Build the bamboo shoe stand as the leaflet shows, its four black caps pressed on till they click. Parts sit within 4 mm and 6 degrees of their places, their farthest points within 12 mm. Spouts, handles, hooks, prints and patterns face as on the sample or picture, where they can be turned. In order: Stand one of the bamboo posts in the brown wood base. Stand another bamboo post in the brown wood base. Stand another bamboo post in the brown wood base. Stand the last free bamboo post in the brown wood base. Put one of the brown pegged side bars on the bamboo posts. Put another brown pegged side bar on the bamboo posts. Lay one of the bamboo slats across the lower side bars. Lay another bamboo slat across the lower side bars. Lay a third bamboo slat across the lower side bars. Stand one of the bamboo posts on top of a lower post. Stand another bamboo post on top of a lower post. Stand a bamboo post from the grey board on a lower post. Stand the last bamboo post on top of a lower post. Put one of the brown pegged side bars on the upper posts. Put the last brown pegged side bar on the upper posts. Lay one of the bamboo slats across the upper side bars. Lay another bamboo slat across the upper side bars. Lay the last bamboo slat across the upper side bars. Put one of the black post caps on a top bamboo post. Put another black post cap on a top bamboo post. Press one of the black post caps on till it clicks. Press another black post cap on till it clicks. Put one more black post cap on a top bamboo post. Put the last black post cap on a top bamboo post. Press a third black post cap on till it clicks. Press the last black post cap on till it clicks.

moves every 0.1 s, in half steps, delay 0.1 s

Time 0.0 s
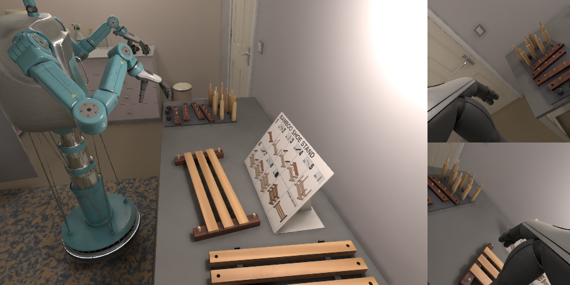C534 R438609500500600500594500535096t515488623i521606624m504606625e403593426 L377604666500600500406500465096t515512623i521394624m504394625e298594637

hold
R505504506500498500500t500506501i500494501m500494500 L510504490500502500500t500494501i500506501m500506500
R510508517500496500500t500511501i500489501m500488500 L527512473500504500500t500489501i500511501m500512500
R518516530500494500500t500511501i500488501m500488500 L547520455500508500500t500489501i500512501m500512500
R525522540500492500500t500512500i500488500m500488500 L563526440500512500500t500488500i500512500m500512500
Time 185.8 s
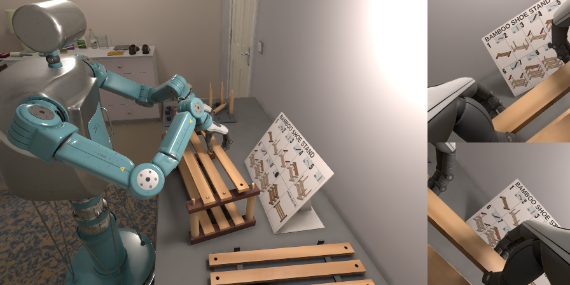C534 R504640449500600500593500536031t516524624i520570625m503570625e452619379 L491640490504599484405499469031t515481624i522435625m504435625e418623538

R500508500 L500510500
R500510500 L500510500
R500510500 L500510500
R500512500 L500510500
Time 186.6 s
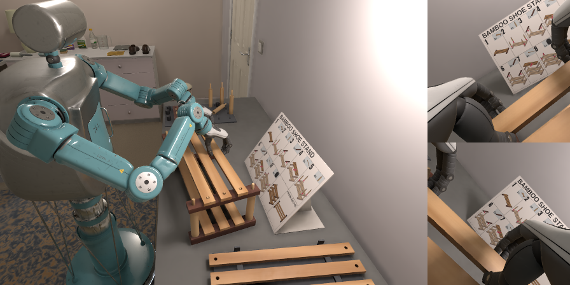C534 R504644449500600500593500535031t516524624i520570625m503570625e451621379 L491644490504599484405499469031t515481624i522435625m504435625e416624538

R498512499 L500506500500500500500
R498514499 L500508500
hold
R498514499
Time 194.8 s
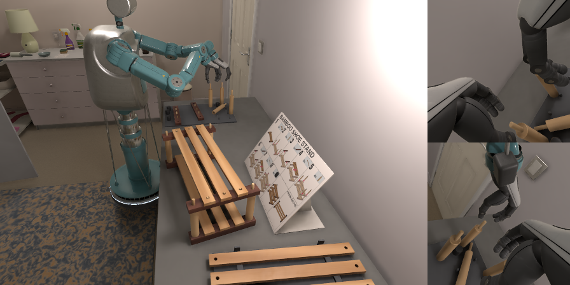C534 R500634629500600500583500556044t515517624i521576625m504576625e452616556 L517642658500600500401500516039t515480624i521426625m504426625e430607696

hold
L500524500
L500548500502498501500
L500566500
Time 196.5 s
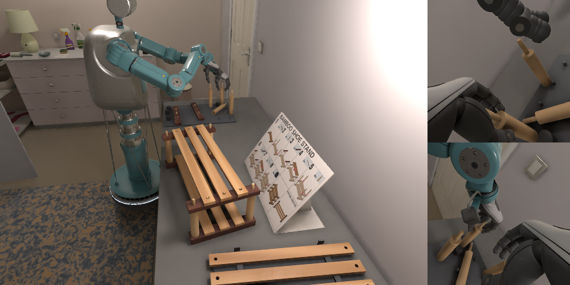C534 R500634629500600500583500556037t515522624i521573625m504575625e452616556 L517660658500600500401500515029t515475624i521430625m504432625e427614693

Ri500501500 Lt500496500i500504500m500505500
Lt500496500i500504500m500505500
Lt500496500i500504500m500505500
Lt500501500i500499500m500505500
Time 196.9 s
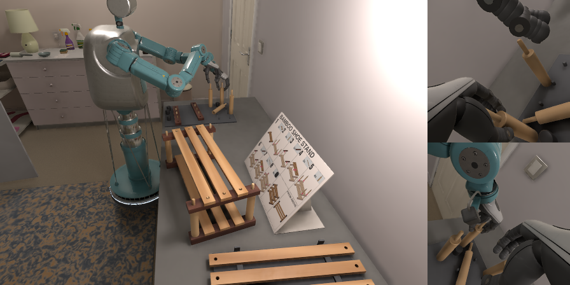C534 R500634629500600500583500556039t515520624i521574625m504574625e452616556 L517660658500600500401500515021t515472625i521434625m504437626e427614693

Lt500494498i500503499m500501499
L500496500t501487496i500507498m500502498
L500476500
L500448500m501503498
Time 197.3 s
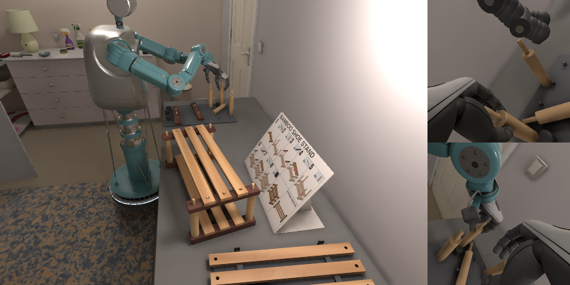C534 R500634629500600500583500556040t515520624i521574625m504574625e452616556 L517659658500600500401500515019t515470624i521434625m504438625e427614693

L500422500i499508498m501504499
L502402501i499509498
L502392501t501487496i499510497
R500500503 L500390500t501485496i499511497m500505498e520444507
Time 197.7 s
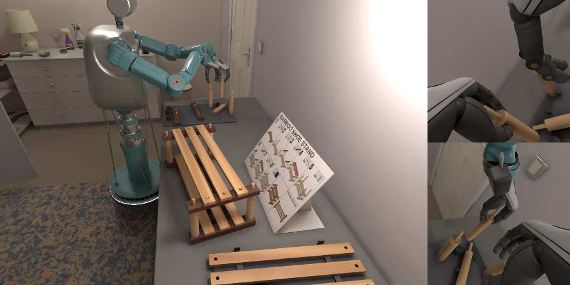C534 R500634629500600500583500556040t515520624i521574625m504574625e452616556 L517641658500600500401500515018t515470624i521435625m504439625e430608695

R496500519 L500390500e519440504
R493500540 L499394504
R491500563 L495408524t502485496
R491502577 L492426549
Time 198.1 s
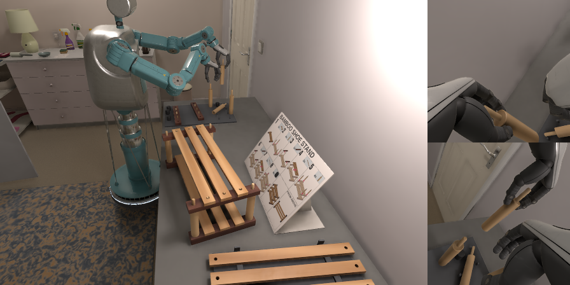C534 R499634635500600500583500556040t515520624i521574625m504574625e452616559 L517618659500600500401500516018t515470624i521435625m504439625e433597696

R490512579 L489458576
R490526569 L489486591
R494534543 L490500579
R497534518 L492500556
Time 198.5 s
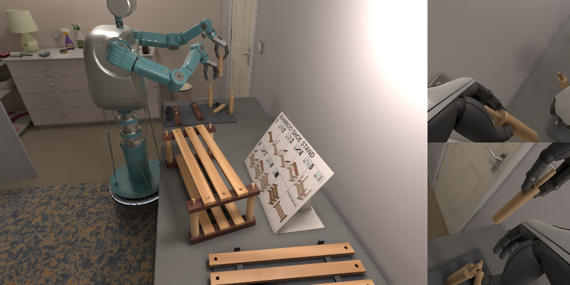C534 R497638650500600499583501556040t515520624i521574625m504574625e452615572 L515611675500600500401500515018t515470624i521435625m504439625e432593705

R499522502 L497500528
hold
L500500500
hold
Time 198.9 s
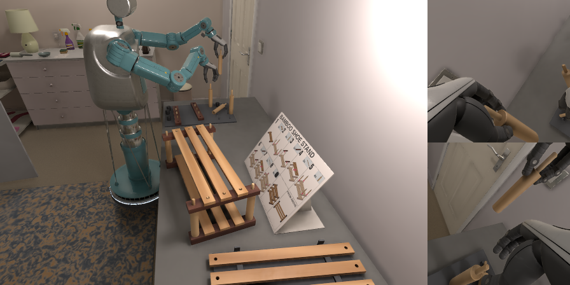C534 R497642651500600500583500556040t515520624i521574625m504574625e450617574 L514611681500600500401500515018t515470624i521435625m504439625e430594709

R500504500502500501500
R502524501
R503546500
R501564498
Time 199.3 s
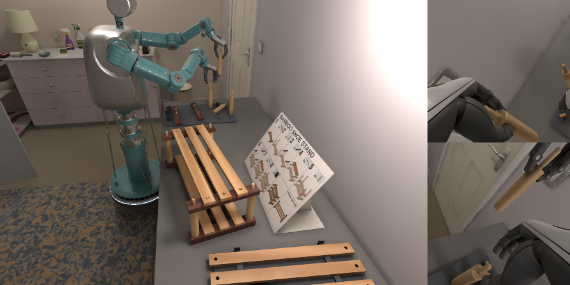C534 R497645652499600500583500556040t515520624i521574625m504574625e450618573 L514611681500600500401500515018t515470624i521435625m504439625e430594709

R501570498
R500558500
R499540502
R497520500
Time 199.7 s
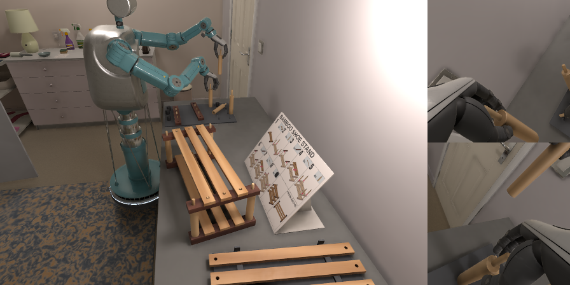C534 R497658651499600500583500556040t515520624i521574625m504574625e446623573 L514611680500600500401500515018t515470624i521435625m504439625e430594709

R500506500
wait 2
Rt500502500i500497500m500498500
Rt500504500i500495500m500496500
hold
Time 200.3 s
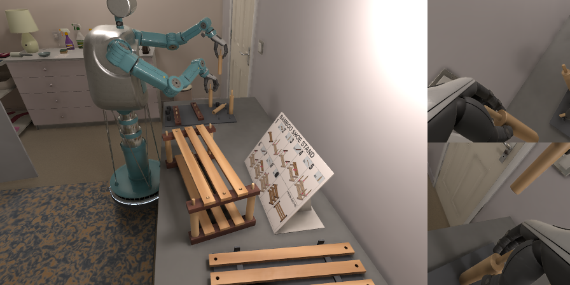C534 R497660651500600500583500556039t515520624i521574625m504574625e446624573 L514611680500600500401500515018t515470624i521435625m504439625e430594709

Rt500504500i500495500m500496500
Rt500503500i500495500m500496500
Rt500503500i500495500m500496500
Rt500503500i500495500m500496500
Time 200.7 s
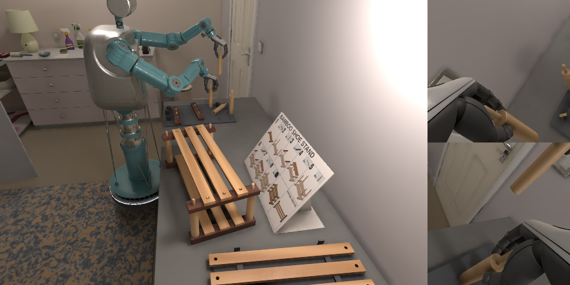C534 R497660652500600500583500556029t515524624i521567625m505569625e446624573 L514611680500600500401500515018t515470624i521435625m504439625e430594709

Rt500503500i500495500m500496500
Rt500499500i499500500m500496500
Rm500496500
Rm500496500
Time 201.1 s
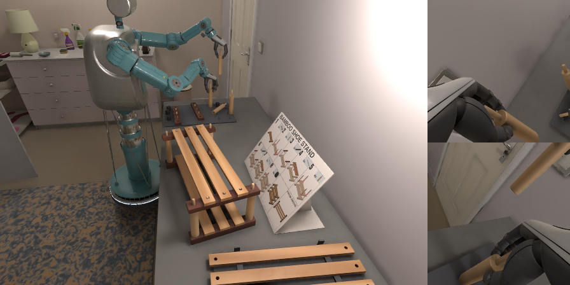C534 R497660652500600500583500556024t515525624i521564626m505564625e446624573 L514611680500600500401500515018t515470624i521435625m504439625e430594709

Rm500496500
Ri501500500m500496500
Rm500496500
Rm500495500
